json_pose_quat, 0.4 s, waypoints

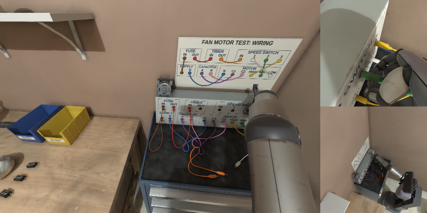R 671 -411 1094, 57 28 -77, -7 -92 -38, 1, tips 11 30 90, 15 48 92, 5 38 53, -8 36 47. Base. Head 6 38. Camera 132 5 1530, 79 8 -61, 10 -100 0
{"arm": {"position": [0.671, -0.411, 1.094], "rotation": [0.176, -0.937, 0.091, -0.287], "gripper": 0.001, "thumb": [0.011, 0.030, 0.090], "index": [0.015, 0.048, 0.092], "middle": [0.005, 0.038, 0.053], "ring": [-0.008, 0.036, 0.047]}, "base": [0.000, 0.000, 0.000], "head": [0.099, 0.661]}

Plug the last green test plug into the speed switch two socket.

{"arm": {"position": [0.679, -0.408, 1.096], "rotation": [0.118, -0.946, 0.067, -0.294], "gripper": 0.000, "thumb": [0.017, 0.046, 0.080], "index": [0.019, 0.030, 0.080]}, "head": [0.098, 0.661]}
